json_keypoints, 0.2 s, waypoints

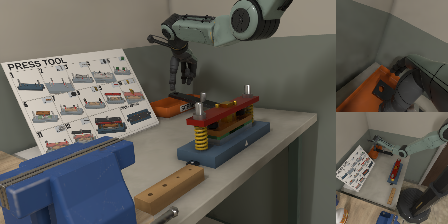R 738 325 107, 14 16 -98, 85 -53 4, 94, tips 20 2 149, 31 114 151, 8 115 150, -13 48 80. Base. Camera -504 383 306, 97 0 -24, -2 -100 -8
{"arm": {"points": [720.9, 306.0, 224.7, 689.7, 355.5, 105.4, 786.0, 295.0, 109.5], "thumb": [19.6, 1.5, 148.6], "index": [30.7, 113.9, 151.1], "middle": [8.3, 114.9, 149.5], "ring": [-13.4, 48.4, 79.6]}, "base": [0.0, 0.0, 0.000]}

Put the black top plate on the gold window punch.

{"arm": {"points": [696.8, 270.0, 221.6, 672.4, 314.8, 102.7, 754.4, 263.3, 105.9], "thumb": [19.6, 12.5, 148.7], "index": [30.8, 107.9, 150.1], "middle": [8.3, 103.9, 149.6], "ring": [-13.4, 48.4, 79.7]}, "base": [0.2, 0.0, 0.000]}
